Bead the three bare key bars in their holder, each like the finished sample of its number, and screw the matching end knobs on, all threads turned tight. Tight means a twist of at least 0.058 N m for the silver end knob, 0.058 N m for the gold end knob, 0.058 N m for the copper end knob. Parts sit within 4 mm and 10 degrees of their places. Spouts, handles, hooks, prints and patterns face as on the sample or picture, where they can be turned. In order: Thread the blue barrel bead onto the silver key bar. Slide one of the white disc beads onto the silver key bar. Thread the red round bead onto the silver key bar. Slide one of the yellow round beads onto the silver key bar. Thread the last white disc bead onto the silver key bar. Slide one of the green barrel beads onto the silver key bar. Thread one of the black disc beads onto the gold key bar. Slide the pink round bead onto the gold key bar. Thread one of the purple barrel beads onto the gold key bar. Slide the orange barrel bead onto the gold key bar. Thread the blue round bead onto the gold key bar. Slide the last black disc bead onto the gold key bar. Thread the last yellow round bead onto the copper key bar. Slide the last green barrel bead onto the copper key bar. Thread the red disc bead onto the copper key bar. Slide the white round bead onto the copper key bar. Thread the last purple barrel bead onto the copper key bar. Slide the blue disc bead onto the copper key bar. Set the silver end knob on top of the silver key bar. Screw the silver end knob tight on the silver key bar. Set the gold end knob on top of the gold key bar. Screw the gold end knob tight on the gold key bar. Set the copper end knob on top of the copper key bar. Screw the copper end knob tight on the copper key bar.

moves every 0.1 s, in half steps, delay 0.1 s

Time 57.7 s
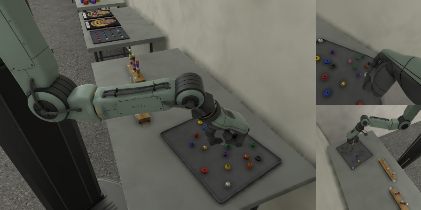C537 R552624370503600500599497514003t522539629i524568631m508553577r487550569e435575364

R431474579r500501499
R431476579502498502500
R429478578
R431480579500498502500
R431482581
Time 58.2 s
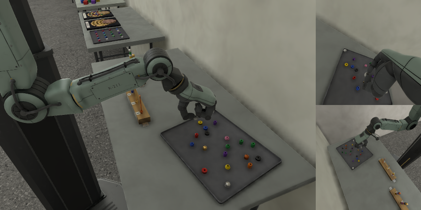C537 R533617391503600500599497515003t522539629i524568631m508554576r487551567e419576364

R429484580502496500500
R429486580
R431488581502498502500
R431490581
R431490581502498502500
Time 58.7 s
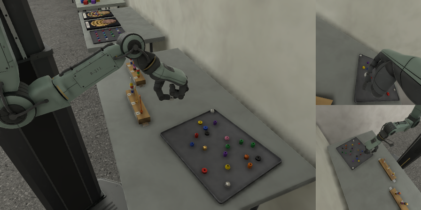C537 R513612413504600500599497516003t522539629i524568631m508554576r487551567e412576359

R429492580
R429494580502498502500
R429496582
R429498582500498502500
R431500583500496502500
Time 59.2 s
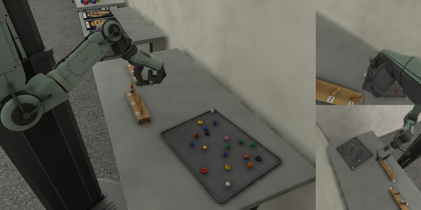C537 R494610435504600500598496517003t522539629i524568631m508554576r487551567e416576356

R431502583
R434506577502498502500
R439512568
R454518552
R473522534
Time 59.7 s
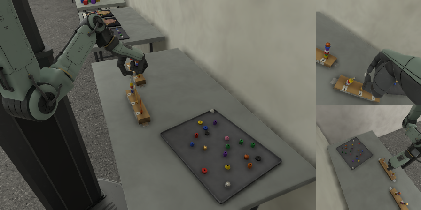C537 R476611455504600500598496519003t522539629i524568631m508554576r487551567e422576365

R487518518
hold
hold
hold
R498502498500498500500
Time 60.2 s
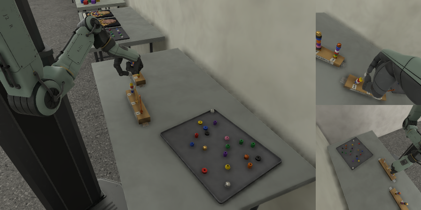C537 R472614460503600500598497519003t522539629i524568631m508554576r487551567e422576368

R501506496
R500510498
R500512500
R500514500
R500518500
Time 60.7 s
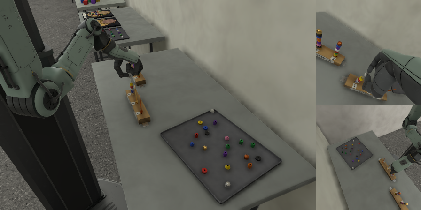C537 R472616460503600500598497520003t522539629i524568631m508554576r487551567e422576367

R500524500
R500526500t501505498i501495498
R500522500t500502499i500498499
R500516500t500499500i500501500
R500508500
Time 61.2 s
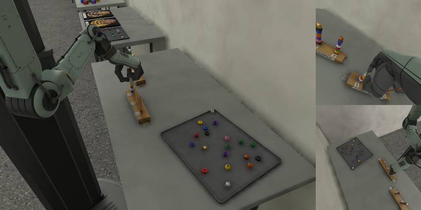C537 R472623460503600500598497520003t522539629i524568631m508554576r487551567e422576366

Rt500498500i500502500
Rt500497500i499506500m500499504r500498504
Rt500495500i499508500m500500507r500499506
Rt500497500m500500507r500499506
Rt500499500m500500507r500499507
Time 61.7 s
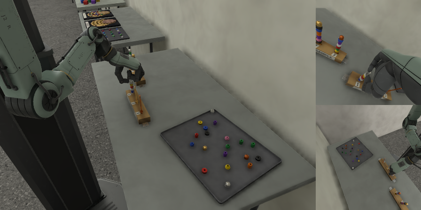C537 R472624460503600500598497520009t522535628i524574631m508553580r487550571e422576366

R500496500t500501500m500499506r500499506
R500492500m499499505
R500480500t500501500r500499502
R503466496m500500501
R516454486500498500500
